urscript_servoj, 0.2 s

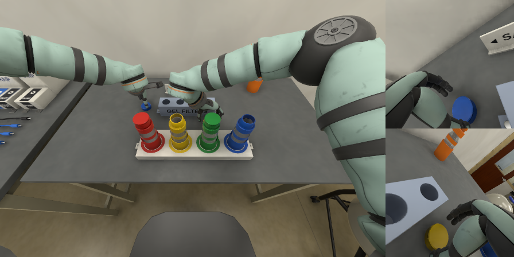R joints 119 25 -109 84 -119 115 -63, 517 -63 38, 0 0 -100, 18 -98 0, 58, tips 12 4 104, 18 74 105, 4 75 105. L joints 119 53 -122 95 -128 67 -92, 616 221 37, 0 0 -100, -86 -50 0, 58, tips 13 -4 105, 18 -75 105, 3 -75 105. Torso joints 190. Base. Head 0 43. Camera 176 1 439, 58 0 -81, 0 -100 0
servoj([2.0762, 0.4399, -1.8994, 1.4693, -2.0807, 2.0084, -1.0926]) # right
rq_move(72) # right
set_thumb([0.012, 0.004, 0.104]) # right
set_index([0.018, 0.074, 0.105]) # right
set_middle([0.004, 0.075, 0.105]) # right
servoj([2.0789, 0.9300, -2.1328, 1.6621, -2.2289, 1.1720, -1.6094]) # left
rq_move(72) # left
set_thumb([0.013, -0.004, 0.105]) # left
set_index([0.018, -0.075, 0.105]) # left
set_middle([0.003, -0.075, 0.105]) # left
set_torso([0.190])
set_base([0.000, 0.000, 0.0000])
set_head([0.0000, 0.7511])

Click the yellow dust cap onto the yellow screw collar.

servoj([2.0771, 0.4437, -1.9000, 1.4725, -2.0809, 2.0076, -1.0933]) # right
rq_move(70) # right
set_index([0.019, 0.074, 0.105]) # right
set_middle([0.004, 0.075, 0.106]) # right
servoj([2.0792, 0.9267, -2.1317, 1.6602, -2.2275, 1.1737, -1.6091]) # left
rq_move(70) # left
set_thumb([0.012, -0.004, 0.105]) # left
set_base([0.000, 0.000, -0.0004])
